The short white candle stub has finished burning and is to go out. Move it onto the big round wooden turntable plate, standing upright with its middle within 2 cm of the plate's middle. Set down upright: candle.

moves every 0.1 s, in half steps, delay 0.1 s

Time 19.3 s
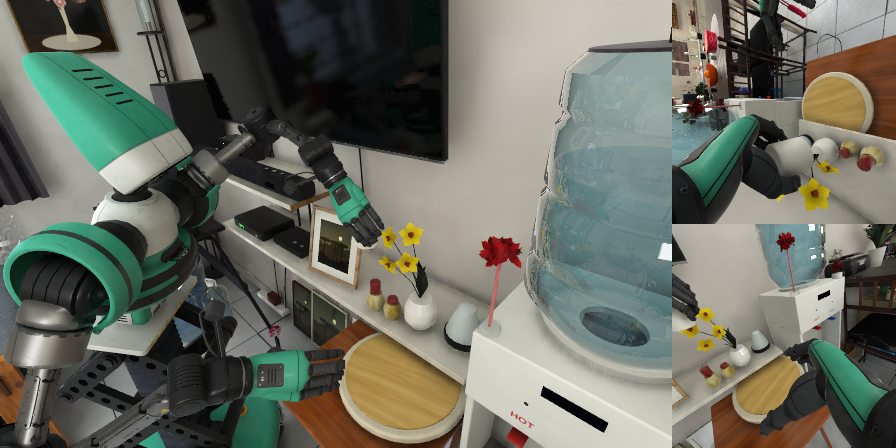C527 R480626365526562574597486478096t515488623i521606624m504606625r487607622l472604602e369640324 L513601429552581529486475596050t515487625i521420626m504424626r488430622l473428609e443548509

L524596443498518500500e541542455
L526598451498516500500e539550457
L527602457498514500500e537552457
L527604461500514500500e531556459
L527604467500512498500e529560457
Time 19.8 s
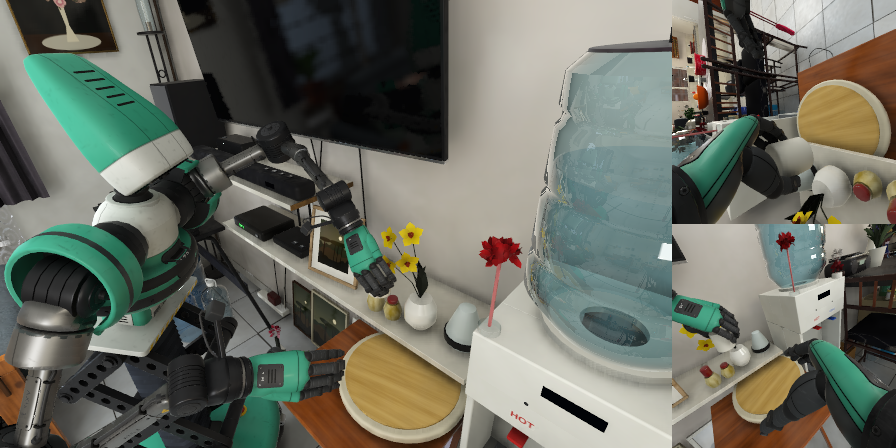C527 R480626365526562574597486478096t515488623i521606624m504606625r487607622l472604602e370641323 L519625414554582520501475597050t515487625i521420626m504424626r488430622l473428609e453558497

L525604469500510498500e523562459
L521606473500510498500e519564459
L519602477500508498500e515564461
L517590481498506498500t503474495m501510497e511560466
L513584484498506498500e507558470
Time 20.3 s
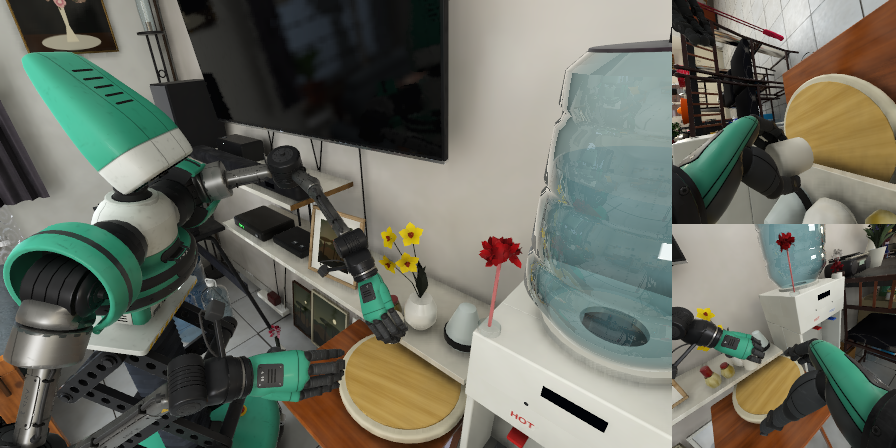C527 R480626365526562574597486478096t515488623i521606624m504606625r487607622l472604602e369640324 L525652406556581516510474596050t515487625i521420626m504424626r488430622l473428609e459574486

L512572488
L508564490500504498500
L506552492
L504544494
L504532496
